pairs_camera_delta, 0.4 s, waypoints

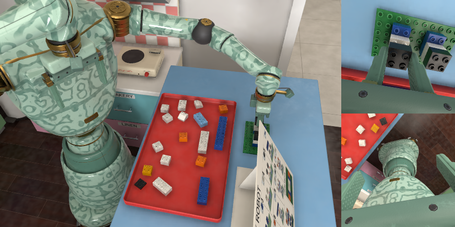R -215 -57 746, 6 68 73, -74 52 -43, 110. L 338 23 1172, 6 68 73, -23 72 -66, 30. Base. Camera 964, -6 -68 -73

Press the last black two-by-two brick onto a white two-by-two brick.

R: position x=+0 y=+0 z=+0 | L: position x=+2 y=+8 z=+7 rotation rx=+0.0 ry=+0.1 rz=+0.0 grip=-30 | base forward=+0 left=+0 turn_left=+0.0
